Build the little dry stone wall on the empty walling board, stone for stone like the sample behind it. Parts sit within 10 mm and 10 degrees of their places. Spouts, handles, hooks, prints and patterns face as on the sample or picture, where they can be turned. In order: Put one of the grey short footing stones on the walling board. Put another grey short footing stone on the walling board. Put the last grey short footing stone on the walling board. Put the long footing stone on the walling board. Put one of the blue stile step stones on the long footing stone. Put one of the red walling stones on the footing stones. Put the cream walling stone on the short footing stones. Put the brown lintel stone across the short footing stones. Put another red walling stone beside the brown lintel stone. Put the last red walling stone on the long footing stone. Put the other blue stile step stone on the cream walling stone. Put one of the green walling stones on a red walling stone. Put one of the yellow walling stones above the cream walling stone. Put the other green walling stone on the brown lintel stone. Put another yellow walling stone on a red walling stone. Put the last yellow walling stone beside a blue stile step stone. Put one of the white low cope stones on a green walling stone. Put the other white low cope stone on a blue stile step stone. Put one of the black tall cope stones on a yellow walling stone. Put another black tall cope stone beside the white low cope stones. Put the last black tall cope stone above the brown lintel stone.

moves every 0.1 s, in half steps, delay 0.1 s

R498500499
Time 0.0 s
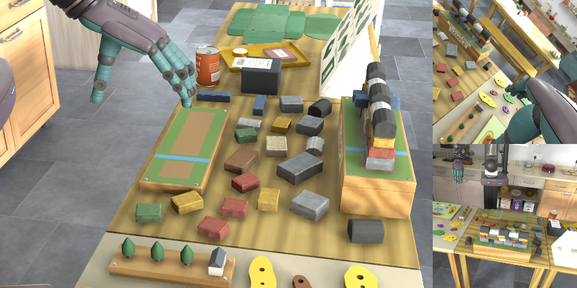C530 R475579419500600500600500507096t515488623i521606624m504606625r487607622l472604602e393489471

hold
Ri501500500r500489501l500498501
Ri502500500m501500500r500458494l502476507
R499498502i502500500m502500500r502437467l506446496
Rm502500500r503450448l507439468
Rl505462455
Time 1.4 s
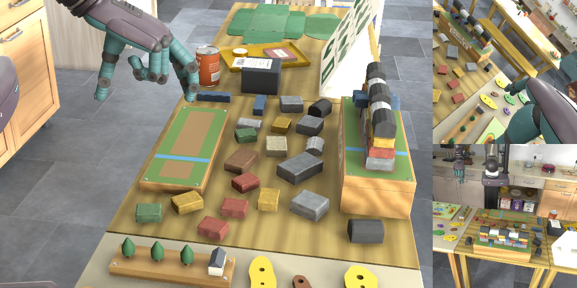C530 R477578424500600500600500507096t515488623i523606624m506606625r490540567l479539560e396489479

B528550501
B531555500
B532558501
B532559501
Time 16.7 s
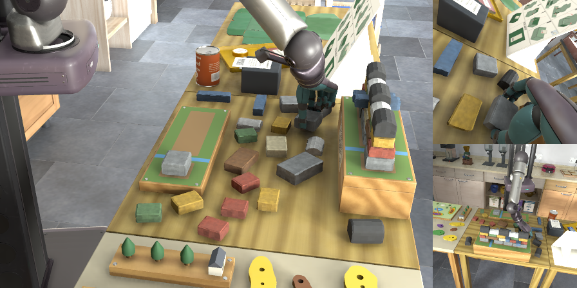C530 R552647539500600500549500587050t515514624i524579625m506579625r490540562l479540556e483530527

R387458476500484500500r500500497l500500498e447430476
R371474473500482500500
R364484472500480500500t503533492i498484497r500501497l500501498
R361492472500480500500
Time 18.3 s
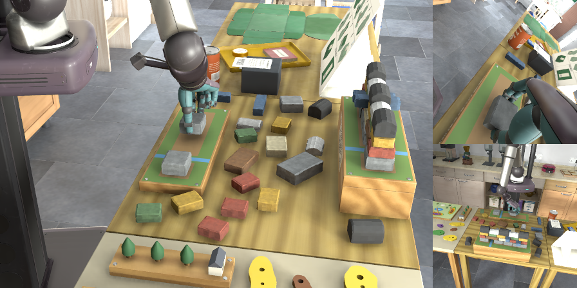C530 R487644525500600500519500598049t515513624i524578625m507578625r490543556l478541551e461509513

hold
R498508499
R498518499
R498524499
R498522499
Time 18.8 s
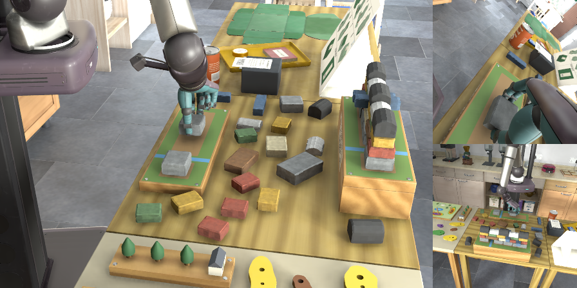C530 R487646525500600500519500598049t515513624i524578625m507578625r490543556l478541551e463511512

R498514499
hold
hold
hold
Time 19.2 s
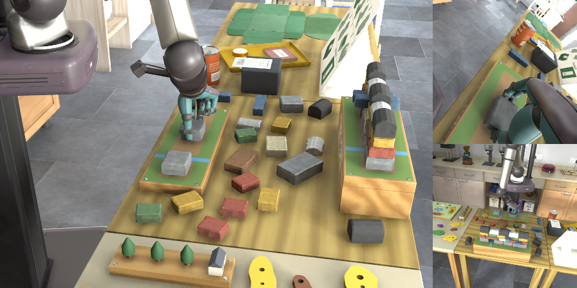C530 R487648524500600500519500598050t515513624i524578625m507578625r490543556l478541551e464512511

Rt501517498i499492499m500491498
Rt500501500i500500501m500499500
R497498500t500498500i500502500m500502500
R497496500t500497500i500504500m500504500
R497484500t500491500i500510500m500510500r500499502l500499501
R500468503t500487500i500513500m500513500r500497503l501498505e478478508
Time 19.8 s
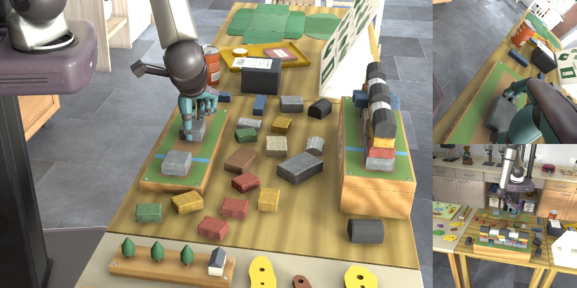C530 R487648524500600500519500598057t515510625i524581626m507581625r490543556l478541551e464512512

R515448513t500492500i500509500m500509500r500498506l500499504
R533436526500496500500t500498500r500499504l500499503
R563440546500494500500l500500502
R589452565500490500500r500500502
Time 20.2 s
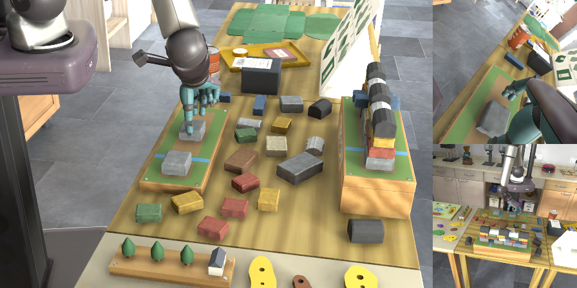C530 R490640527500600500518500598077t515500625i524592626m507592625r490540561l478539555e459507516

R607474577500490500500r500500502l501500502
R617490585501488498500r500500502
R618504586501488498500r500500502l500500502
R618512586501490498500r500500502l500500502
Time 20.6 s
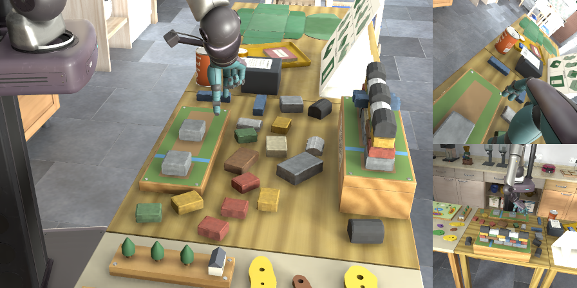C530 R507636539500600500512500599076t515501625i524592626m507592625r490540564l479539557e465510524

R618520586501490498500r500500502e566558537
R618524586501490498500e567566538
R618526586501488498500e567572541
R614526585500488500500e565578544
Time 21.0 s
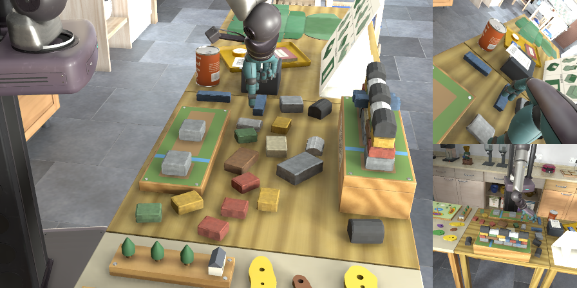C530 R526639553500600500507500600076t515501625i524592626m507592625r490540566l478539559e476519531

R603524576500490500500
R588522566500492500500
R568516550
R547510534500498497500
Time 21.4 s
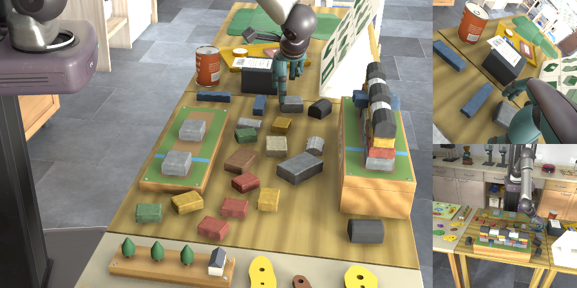C530 R543643565499600500501500600076t515501625i524592626m507592625r490540566l478539559e484531538

R526504519
hold
hold
R500498500
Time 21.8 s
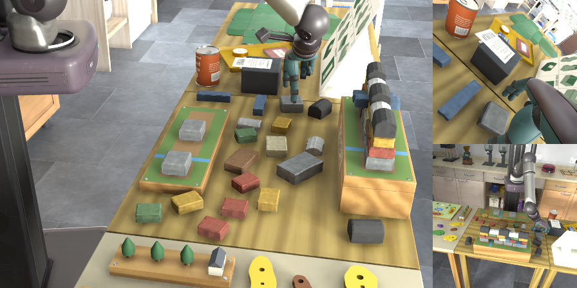C530 R548644569500600500500500600076t515501625i524592626m507592625r490540566l478539559e486534539

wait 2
R498508499500498500500t500504500i500497500m499495500
R498518499
R498528499m500495500
R498534499t500503500i500497500m500495500
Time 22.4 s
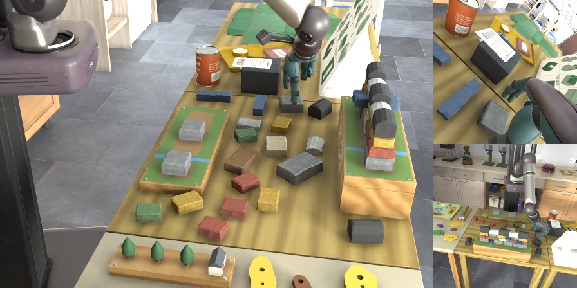C530 R548646569500600500500500600069t515504625i524589626m506587625r490540566l478539559e487535539

R498536499t500503500m500495500
R498534499t500503500i500497500m500495500
R500528497t500503500i500497500m500495500
R498520499t500504500i500497500m500495500
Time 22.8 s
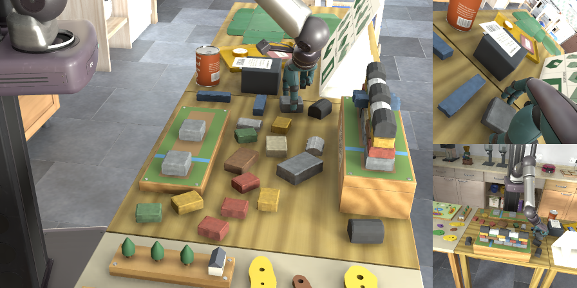C530 R548652569500600500499500600061t515508625i524586626m506581625r490540566l478539559e488539539

Ri500497500m500495500
Rt500504500i500497500m500495500
Rt500504500i500496500m500500499
Rt500504500i500496500m500501500
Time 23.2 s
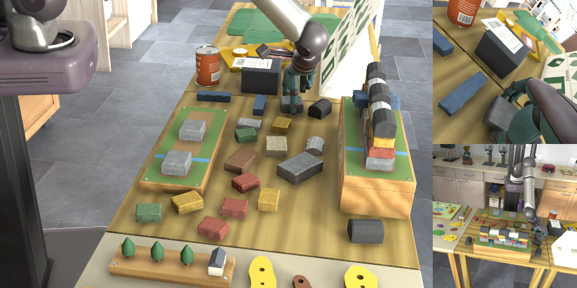C530 R548653569500600500499500600052t515512625i524582626m506576625r490540566l478539559e489540539

Rt500504500i500496500
Rt500504500i500495500
Rt500499500i500494500
Ri500497500
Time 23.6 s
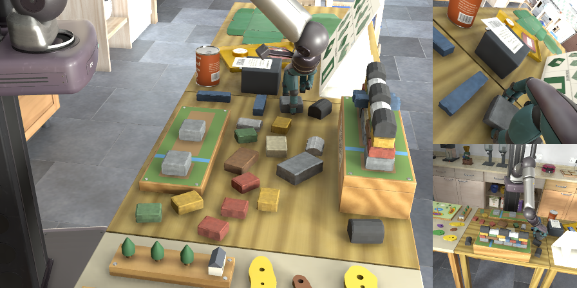C530 R548653569500600500499500600048t515514625i524577626m506578626r490540566l478539559e489540539

Rt501512499i499495499m500494499r500500499l501500499
Rt502526495i499490498m500489497r500500497l501500497
Rt503534491i498485497m500485496
R497492497r500500497
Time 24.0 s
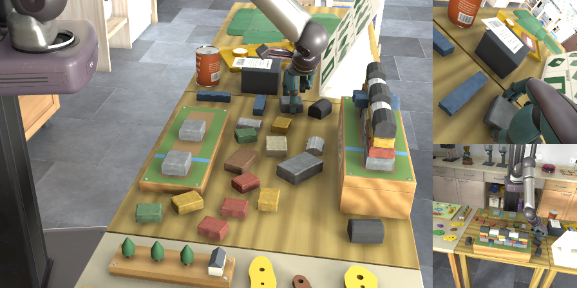C530 R548654569500600500499500600044t515517624i524576626m506576625r490540563l479539557e489540539

R495480496t503532491i498482496m499484495r500500497l500500498
R488468487503504500500i499482496m499483495l500500498
R472460474501514498500r500500497l501501498e475450477
R458456460500526500500r500500497l501501498
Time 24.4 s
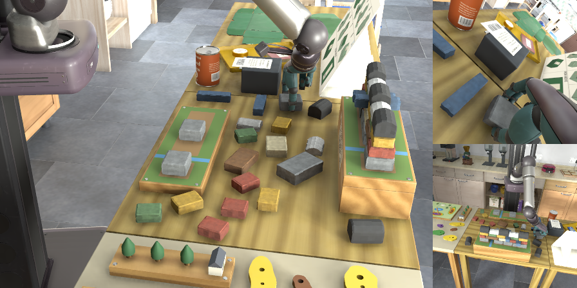C530 R546650567500600500502500600044t515517625i524576626m506576625r490540560l479540554e487536538

R446460449500538500500
R441462445500544500500r500501498l500500498
R440466444502548501500
R440468444499550502500
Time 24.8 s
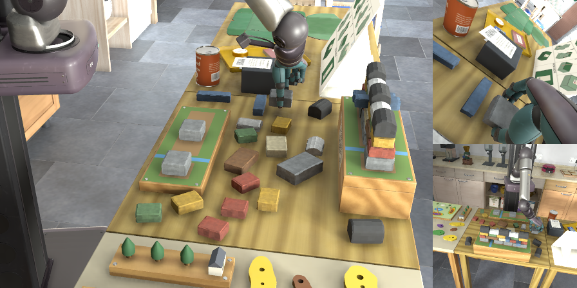C530 R538644559501600500524499597044t515517625i524576626m506576625r491541558l479540552e480524533

R438470443499550502500t502532491m500484495r499501499l500501499
R438472443499550502500
R438474443500550500500e444446461
R438476443500550500500r500501499l500501499e443450462
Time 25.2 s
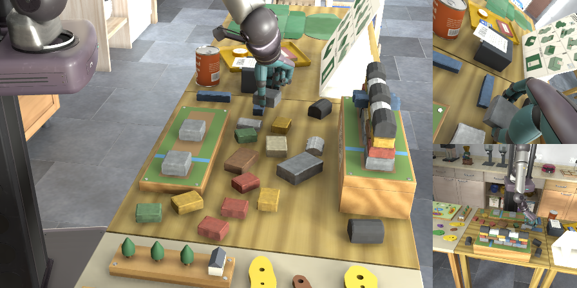C530 R529640550500600500550500587044t515517625i524576626m507576625r490542557l479541551e471514528

R437476442500550500500
R437478442499550502500
R437480442499550502500
R438482443502550501500
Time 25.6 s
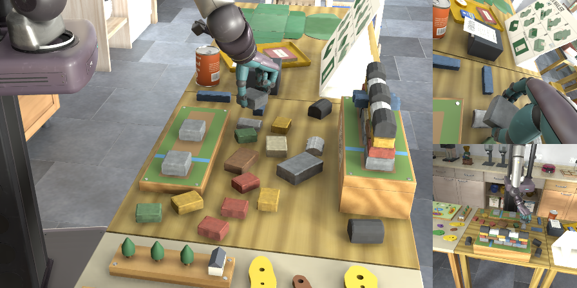C530 R519637541500600500572500569044t515517625i524576626m507576625r490542556l478542551e461507522

R436482443500550500500
R436484443500550500500
R435486440499552502500
R437490442499552502500
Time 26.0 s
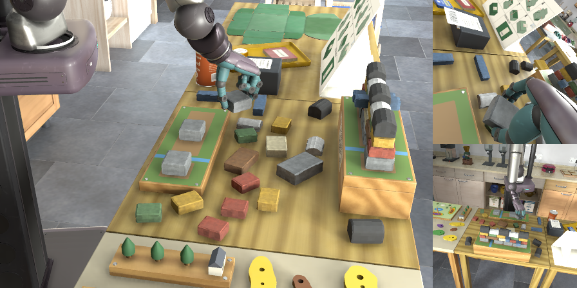C530 R509634531500600500588500547044t515517625i524576626m507576625r490542556l478542551e453502521

R437492442500552500500
R437494442500550500500
R437498442500550500500
R437502442499550502500
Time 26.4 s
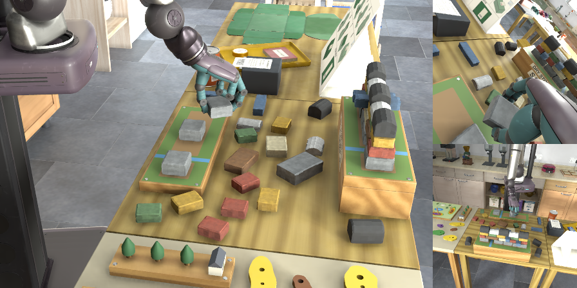C530 R499634522500600501598500520044t515517625i524576626m507576625r490542556l478542551e448498523

R437508442499550502500
R440512444499548502500
R446516449500542500500
R454518459500534500500
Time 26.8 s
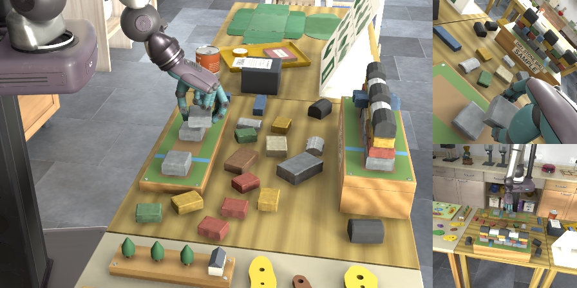C530 R490636513499600500600501493044t515517625i524576626m507576625r490542556l478542551e448498525

R462520468500524500500t504532491
R474516478
R485508487499508502500
R492502494
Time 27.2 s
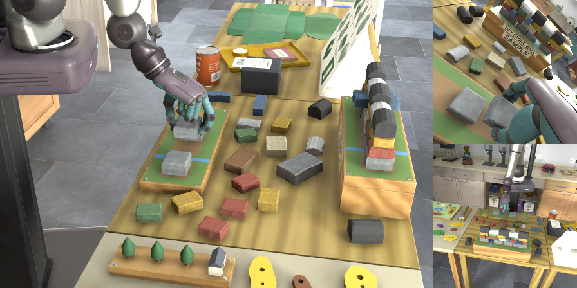C530 R485639509499600501598501483044t516517625i524576626m507576625r490542556l478542551e452500524

hold
hold
hold
R497512503500500497500
R498528506
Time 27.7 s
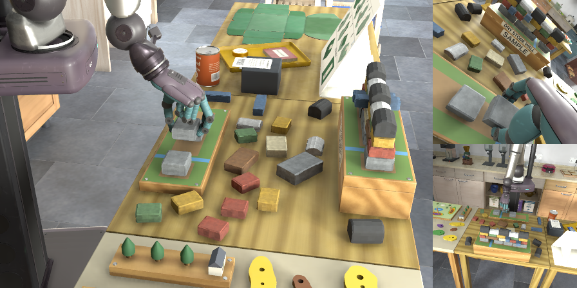C530 R485639508499600500598501482044t516517625i524576626m507576625r490542556l478542551e453501524

R496542507
R498546506501500498500
R498540506
R499530504
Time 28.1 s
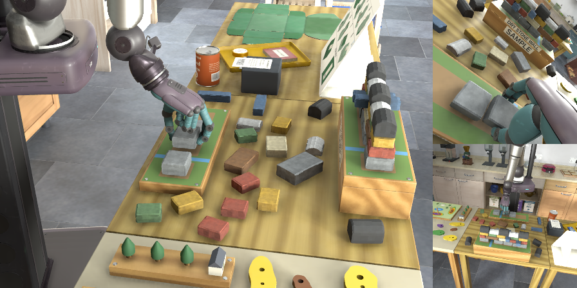C530 R485646509500600501598500482044t516517625i524576626m507576625r490542556l478542551e463508522

R497516503
hold
hold
hold
Rt502525494i498487497m499488496
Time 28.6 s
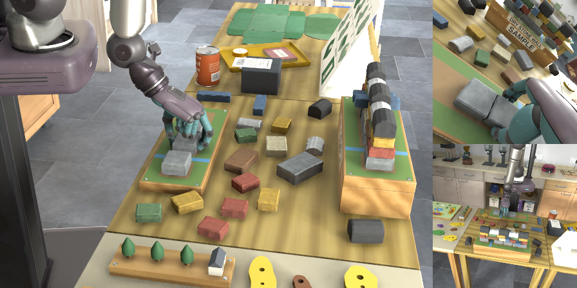C530 R485648510500600501598500482044t516517625i524576626m507576625r490542556l478542551e465510522

Rt500509499i499496499m500496499
Rt500499500i500501500m500501500
R498496499t500497500i501503500m500503500
R498484499t500495500i500504500m500504500
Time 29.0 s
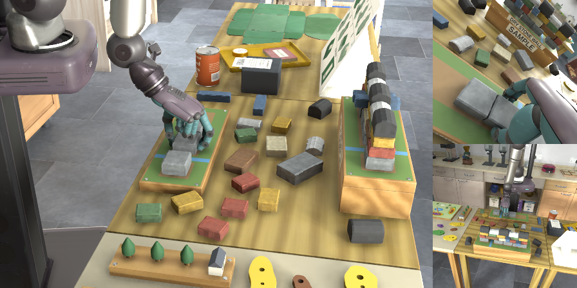C530 R485648510500600501598500482048t516515625i524578625m507578625r490542556l478542551e465510522

R501468498t500484499i500516500m500516500r500500503l500498504
R514448496500508500500t500484499m500515500r500499504l500499503
R535434490500516500500t500489500r500498507l501498506
R569438480500528500500t500497500r500499504l500499503
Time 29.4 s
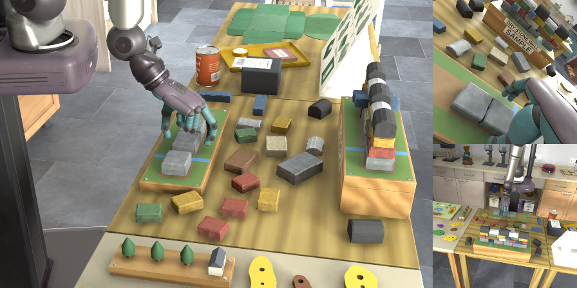C530 R487642509500600501598500479079t515499624i524594626m507593625r490541561l478540554e457503525

R601452470498538499500r500500503l500500503
R625474464500544500500r500500502l500500502
R636494463500546500500r500500502
R639510463500546500500r500500502
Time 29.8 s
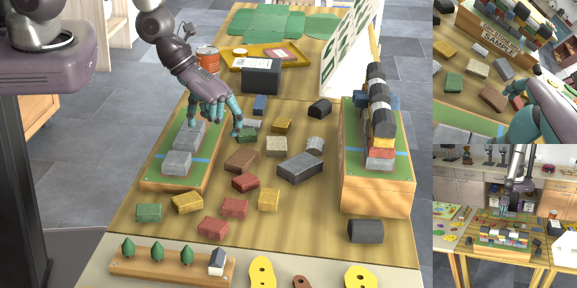C530 R504636504500600500591500458079t515500624i524594626m507594625r490541564l478540558e456502532

R637522461498548499500r500500502l501500501
R637528461498548499500r500499501
R633530463498546499500
R622528467498540499500l500499501
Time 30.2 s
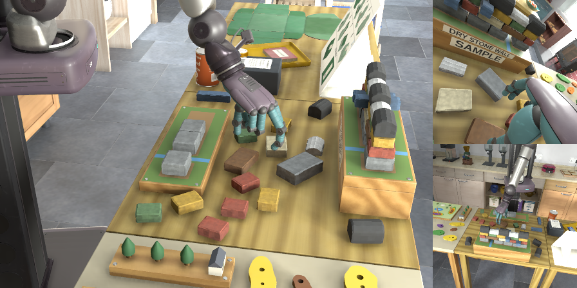C530 R526640498500600501577501436080t515500624i524594626m507594625r490540566l479540559e470513544

R605524471498534499500
R579518478498524499500
R555512484498516499500
R529506490
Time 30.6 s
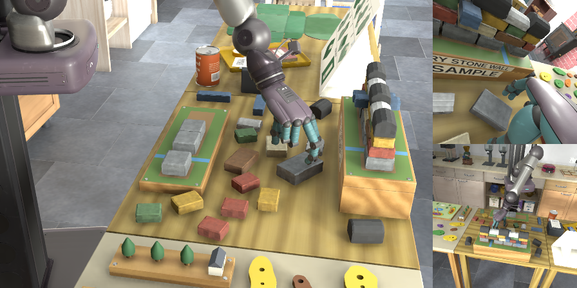C530 R541644494500600500565500424080t515500624i524594626m507594625r490540566l479539560e479526554

hold
R503500497
hold
hold
hold
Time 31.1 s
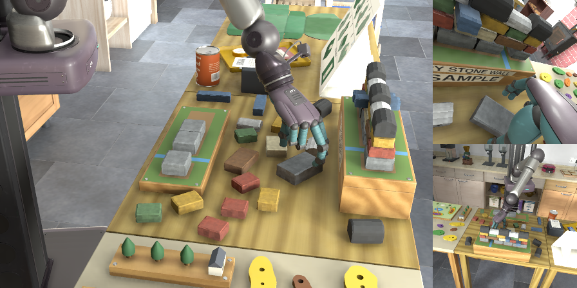C530 R543644494500600500564500423080t515500624i524594626m507594625r490540566l479539560e480528555

R500512497500502500500t500506500i499496500m500495500
R501528496
R501542496t500506500i500496500m500495500
R501544496t500505500i500496500m500495500
R497538497t499505500i500496500m500495500
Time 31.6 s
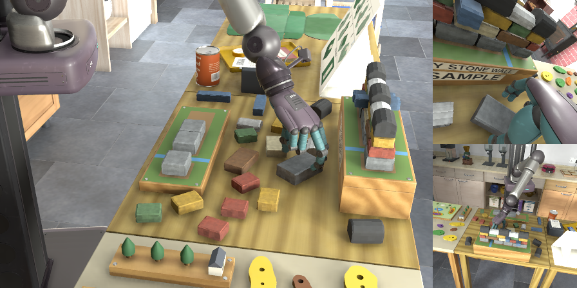C530 R544649493500600500564500423069t516506624i524590626m507589625r490540566l479539560e483532555

R497528497t499505500i500496500m500495500
R498518499t500505500i500495500m500495500
R498508499t500505500i500495500m500495500
Rt500504500i500495500m500495500
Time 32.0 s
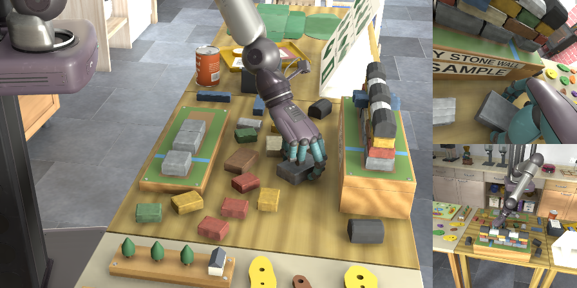C530 R543653493500600500564500423056t515512624i524584625m507582625r490540566l479539560e484534554

Rt500504500i500495500m500495500
Rt500499500i500495500m500499500
Rt500498500i500495500
R497492500t501511499m500495499r500500499l500501499
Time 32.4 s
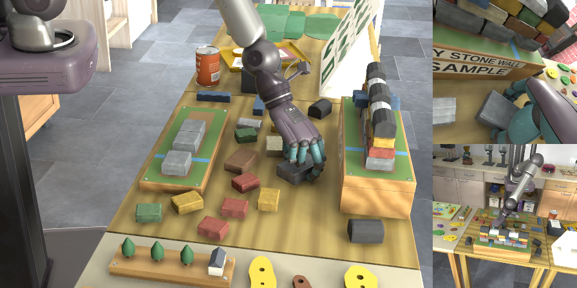C530 R543653493500600500564500423052t515512624i524579626m507580625r490540566l479539560e484535554

R496480502t502525496i499491498m499489497r500500497l501500497
R488464511500496500500t502534492i499486497m499485496l501500497
R474446525501490498500t502531492r500500497l501501497
R451438545501480498500t502532492i499483497m500483495r500500497l501500497
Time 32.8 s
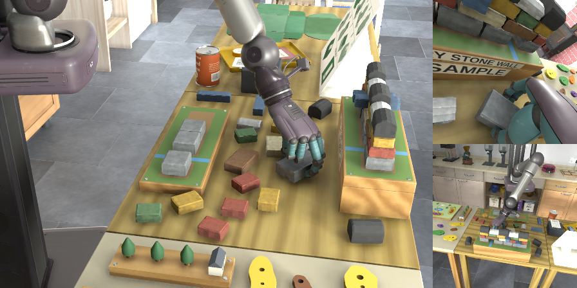C530 R542650494500600500565500424048t515516624i524579625m506579625r490540563l479539556e482531554

R429436566500472500500r500500497l500500498
R413442581500466500500r500500497l500500498
R404450592500462500500
R400460596500460500500r500501497l500501498
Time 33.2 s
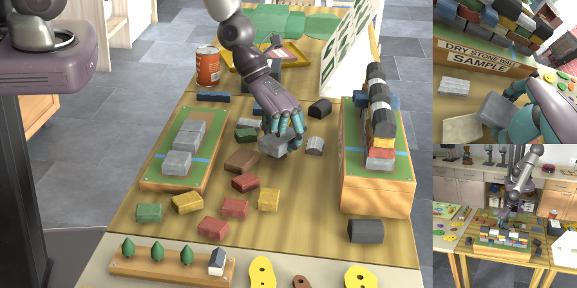C530 R530641506500600500577500436048t515516624i524578625m507578625r490540559l479540554e470515554

R398468597500460500500
R396474598500460500500
R396480598502460501500r499501499l500501499
R396486598502460501500e433460514
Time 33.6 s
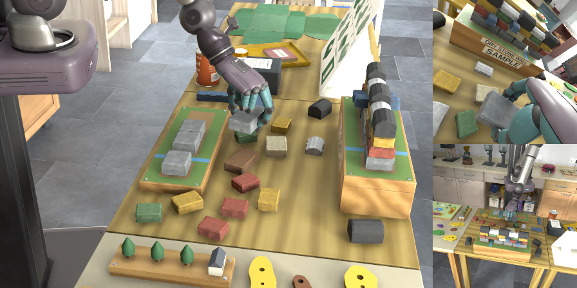C530 R513636522501600500589499454048t515516624i524578625m507578625r490541557l479541552e457505554

R396494598502460501500e443470518
R401500592500464500500r500502499l500501499e452480523
R412508583500468500500e468490520
R430510564500474500500e480498520
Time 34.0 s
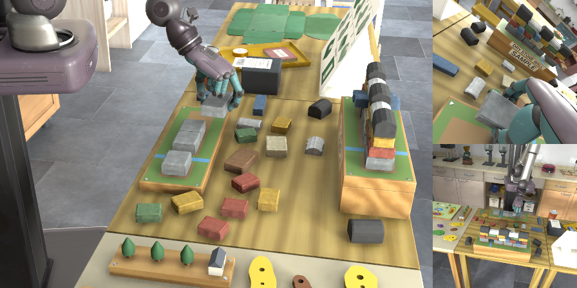C530 R498636537501600500596499474048t515516624i524578625m507578625r490543556l478542551e449501558

R449512546
R467508530502490501500
hold
hold
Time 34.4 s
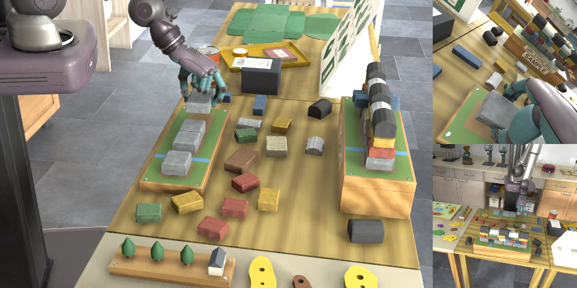C530 R491638543500600500598500481048t515516624i524578625m507578625r490543556l478542551e449502561

hold
hold
R497512497
R497528495500502500500
R497542495
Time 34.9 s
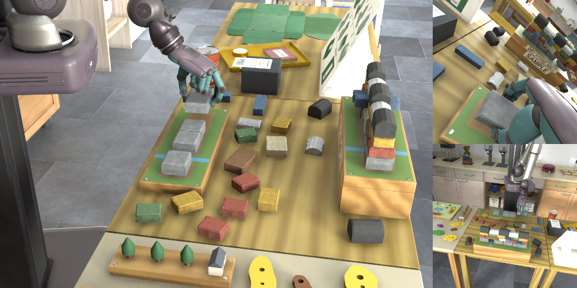C530 R491639543500600500598500481048t515516624i524578625m507578625r490543556l478542551e451503561

R497546495
R498540496
R495530496
R497516497
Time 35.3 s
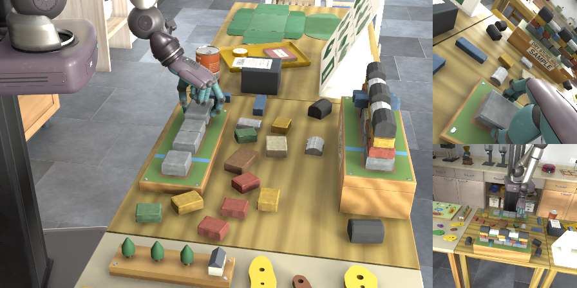C530 R491647543500600500598500481048t515516624i524578625m507578625r490543556l478542551e460510564

hold
hold
hold
R497502497t502524495i498487498m499487497
Rt501508499i499496499m500495499
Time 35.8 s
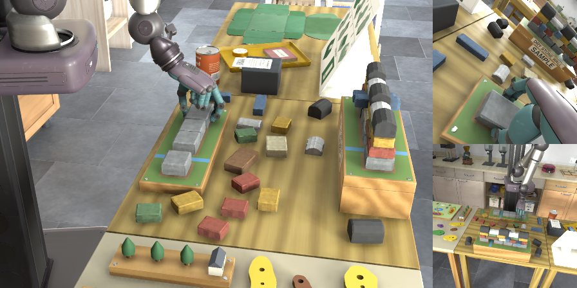C530 R491648543500600500598500481048t515516624i524578625m507578625r490543556l478542551e461511564

R498500499t500499500i500501500m500501500
R498496499t500497500i501503500m500503500
R498484499t500495500i501505500m500505500
R497472500500498500500t500491500i500509500m500509500r500498504l501498502
